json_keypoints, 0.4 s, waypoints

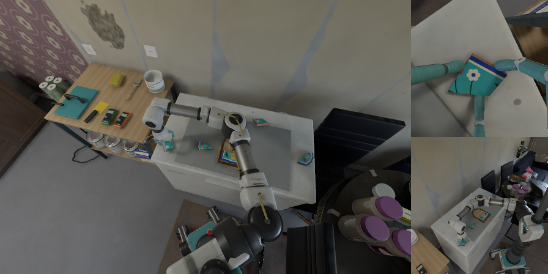R 620 -36 17, 1 0 -100, 97 -23 1, 51, tips 0 -30 199, 26 16 199, -31 18 200. Base. Camera 130 -36 930, 42 -22 -88, -47 -88 0
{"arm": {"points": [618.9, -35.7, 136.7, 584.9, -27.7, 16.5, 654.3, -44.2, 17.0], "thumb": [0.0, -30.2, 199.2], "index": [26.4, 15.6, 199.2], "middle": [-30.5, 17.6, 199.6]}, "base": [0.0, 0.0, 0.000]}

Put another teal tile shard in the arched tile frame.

{"arm": {"points": [601.8, -53.9, 174.9, 582.9, -40.8, 53.8, 634.6, -62.9, 56.4], "thumb": [0.0, -25.4, 198.7], "index": [19.8, 13.1, 197.5], "middle": [-22.7, 13.6, 197.7]}, "base": [-0.1, -0.1, 0.000]}
